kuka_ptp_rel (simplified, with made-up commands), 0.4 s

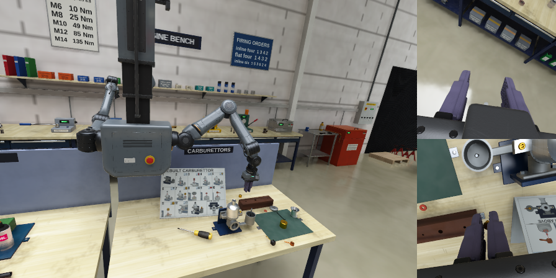R joints -19 131 -110 113 39 23 86, -62 -649 221, 4 4 -100, -7 100 4, 10. L joints 90 4 -12 53 6 -95 21, 778 269 665, 73 19 -66, 36 -92 14, 47. Torso joints 521. Base. Camera -1030 -73 841, 92 -28 -27, -26 -96 9

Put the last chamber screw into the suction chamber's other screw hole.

R: PTP_REL {A1 2.24, A2 6.07, A3 -9.68, A4 11.95, A5 -1.84, A6 2.32, A7 24.51}
R: GRIP(7.4)
L: PTP_REL {A1 -0.12, A2 0.01, A3 -0.01, A4 0.13, A5 0.01, A6 -0.02, A7 0.01}
